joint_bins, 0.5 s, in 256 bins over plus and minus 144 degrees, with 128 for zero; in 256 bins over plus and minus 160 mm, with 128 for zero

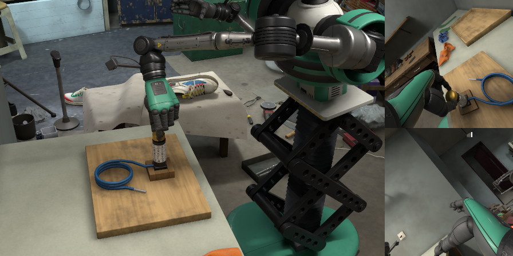R joints -25 -2 78 138 122 -56 13, 267 -434 1093, 77 63 0, 59 -72 35, 96, tips 15 -12 123, 21 106 124, 4 106 125, -13 107 122, -28 104 102. L joints 116 6 -118 64 93 -103 136, 587 101 955, 0 0 -100, -6 -100 0, 14, tips 17 -26 124, 16 -66 125, 6 -44 71, -10 -40 63, -21 -39 56. Torso joints 223. Base. Camera 920 1068 1583, -35 -78 -52, -91 41 0

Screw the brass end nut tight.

128 128 128 128 128 128 128 255 128 128 128 128 128 128 128 128 128 128 128 128 128 128 128 133 146 128 154 111 152 97 0 127 135 132 127 122 132 128 128 124 128 127 124 128 127 126 128 128 128 128
